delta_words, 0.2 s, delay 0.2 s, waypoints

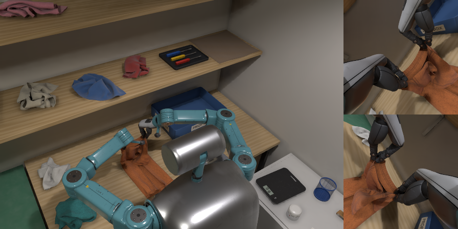R -95 1151 1167, -7 99 9, -87 -10 48, 0, tips 14 39 125, 22 49 125, 2 50 125. L -197 1150 1088, -7 99 9, 25 11 -96, 0, tips 15 -39 125, 22 -51 126, 3 -46 124. Base. Camera 1311, 3 65 76, 100 -4 0

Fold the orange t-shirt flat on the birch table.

R right 0 tipaway 0 open 1t506537481i496475487m503490494 L left 1 tipaway 0t505463481i496526486m503508495 B500500500
